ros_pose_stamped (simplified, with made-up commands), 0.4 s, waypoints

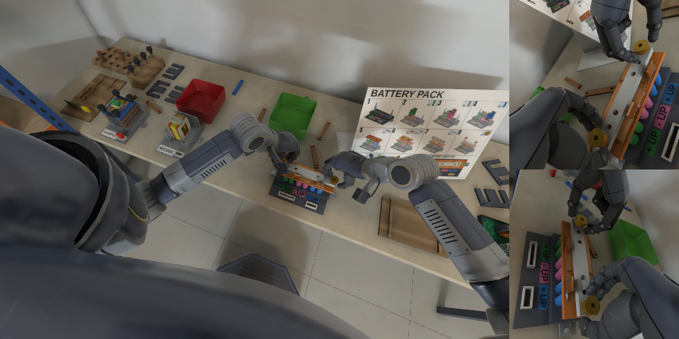R 449 -95 950, 0 -1 -100, 52 85 -1, 29, tips 15 24 124, 24 69 125, 6 69 125, -10 40 64, -22 40 56. L 453 69 951, 0 -1 -100, -80 60 0, 29, tips 15 -24 124, 23 -68 125, 7 -69 125, -10 -40 63, -22 -40 57. Base. Head 22 62. Camera 93 23 1558, 43 17 -88, 37 -93 0
right_pose: {position: {x: 0.4491, y: -0.0947, z: 0.9496}, orientation: {x: -0.272, y: -0.962, z: 0.006, w: 0.000}}
right_gripper: {position: 0.0294}
right_thumb: {thumb_x: 0.0148, thumb_y: 0.0244, thumb_z: 0.1240}
right_index: {index_x: 0.0236, index_y: 0.0687, index_z: 0.1249}
right_middle: {middle_x: 0.0062, middle_y: 0.0690, middle_z: 0.1253}
right_ring: {ring_x: -0.0095, ring_y: 0.0401, ring_z: 0.0639}
right_little: {little_x: -0.0218, little_y: 0.0397, little_z: 0.0561}
left_pose: {position: {x: 0.4529, y: 0.0686, z: 0.9505}, orientation: {x: 0.449, y: -0.894, z: 0.002, w: 0.003}}
left_gripper: {position: 0.0293}
left_thumb: {thumb_x: 0.0155, thumb_y: -0.0243, thumb_z: 0.1240}
left_index: {index_x: 0.0235, index_y: -0.0685, index_z: 0.1253}
left_middle: {middle_x: 0.0068, middle_y: -0.0687, middle_z: 0.1251}
left_ring: {ring_x: -0.0098, ring_y: -0.0396, ring_z: 0.0626}
left_little: {little_x: -0.0217, little_y: -0.0396, little_z: 0.0569}
base: {forward: 0.0000, left: 0.0000, turn_left: 0.000}
head: {pan: 0.380, tilt: 1.082}

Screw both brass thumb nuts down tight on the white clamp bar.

right_pose: {position: {x: 0.4498, y: -0.0941, z: 0.9508}, orientation: {x: 0.109, y: -0.994, z: 0.001, w: 0.004}}
right_gripper: {position: 0.0288}
right_thumb: {thumb_x: 0.0149, thumb_y: 0.0259, thumb_z: 0.1240}
right_index: {index_x: 0.0236, index_y: 0.0675, index_z: 0.1249}
right_middle: {middle_x: 0.0063, middle_y: 0.0671, middle_z: 0.1253}
right_ring: {ring_x: -0.0095, ring_y: 0.0400, ring_z: 0.0655}
right_little: {little_x: -0.0209, little_y: 0.0395, little_z: 0.0583}
left_pose: {position: {x: 0.4531, y: 0.0693, z: 0.9498}, orientation: {x: 0.752, y: -0.659, z: -0.001, w: 0.003}}
left_gripper: {position: 0.0288}
left_thumb: {thumb_x: 0.0154, thumb_y: -0.0259, thumb_z: 0.1240}
left_index: {index_x: 0.0235, index_y: -0.0672, index_z: 0.1253}
left_middle: {middle_x: 0.0063, middle_y: -0.0670, middle_z: 0.1251}
left_ring: {ring_x: -0.0098, ring_y: -0.0396, ring_z: 0.0651}
left_little: {little_x: -0.0212, little_y: -0.0394, little_z: 0.0594}
base: {forward: 0.0000, left: -0.0001, turn_left: 0.000}
head: {pan: 0.381, tilt: 1.082}
